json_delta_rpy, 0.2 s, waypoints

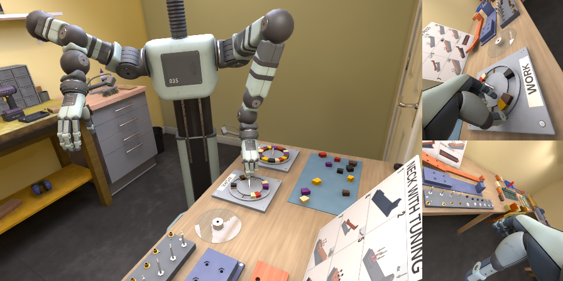R 519 -233 272, 0 0 -100, 100 0 0, 81, tips 13 -10 103, 18 89 104, 3 90 105, -11 90 102. L 383 203 31, 0 -4 -100, -100 -2 0, 16, tips 12 -19 104, 13 -60 105, 5 -36 61, -8 -34 55. Base. Camera 1124 117 526, -90 -3 -43, 1 100 -9

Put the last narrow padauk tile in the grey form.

{"right": {"position": {"x": -0.3, "y": 0.0, "z": 0.2}, "rotation": {"roll": -0.1, "pitch": 0.0, "yaw": 0.0}}, "left": {"position": {"x": -4.7, "y": 21.7, "z": 12.6}, "rotation": {"roll": 0.0, "pitch": 0.1, "yaw": 3.5}, "thumb": {"thumb_x": 0.1, "thumb_y": -0.1, "thumb_z": 0.0}, "index": {"index_x": -0.1, "index_y": 0.3, "index_z": -0.1}, "middle": {"middle_x": 0.0, "middle_y": -0.9, "middle_z": 0.8}, "ring": {"ring_x": 0.0, "ring_y": 0.0, "ring_z": 0.2}}}
